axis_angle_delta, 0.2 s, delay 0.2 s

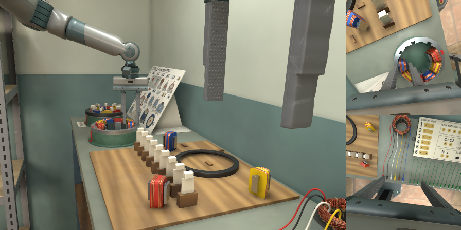R 467 -233 286, 0 0 -100, 0 -100 0, 128. L 531 567 76, 0 0 -100, -97 23 0, 37. Base. Camera 286 -477 331, 36 91 -21, 93 -37 3

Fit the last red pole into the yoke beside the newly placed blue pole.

right position: 0.0 0.0 0.0; rotation: 0.58 -0.82 0.06 0.1
left position: -0.7 -6.5 4.0; rotation: -0.03 -0.05 -1.00 2.3; gripper: 4.4
base: 0.0 0.0 0.0
